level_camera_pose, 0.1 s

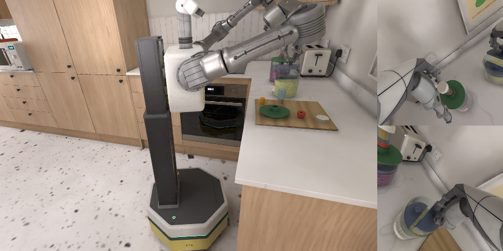R 512 214 1053, 5 99 -11, 100 -4 7, 10, tips 16 38 134, 25 64 135, 7 64 135, -12 47 60. L 540 107 1323, 0 100 0, -95 0 31, 104, tips 9 10 133, 25 -112 135, 6 -113 135, -11 -113 131. Base. Camera 1311, -3 47 88, 100 6 0
R628554513505599489600496507010t500500500i500500500m500500500r500500500 L635527581500600500405500531104t500500500i500500500m500500500r500500500 B500500500

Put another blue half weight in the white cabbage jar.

R628555513505599489600496509000t499515495i499492497m499492496
